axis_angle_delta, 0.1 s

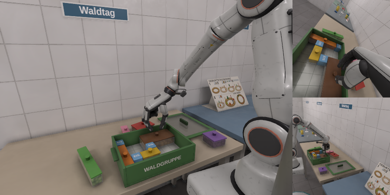R 492 179 970, 1 -3 -100, 25 97 -2, 32, tips 21 40 176, 33 94 178, 9 93 178, -14 58 88, -31 57 80. Base. Camera -151 418 1329, 92 -27 -27, -29 -96 -3

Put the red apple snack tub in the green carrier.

position: 3.8 0.7 1.5; rotation: 0.26 0.38 0.89 1.2; gripper: 3.2; thumb: 0.0 0.0 0.0; middle: 0.0 0.0 0.0; ring: 0.0 0.0 0.3; little: 0.0 -0.1 0.3
base: 0.0 0.0 0.0
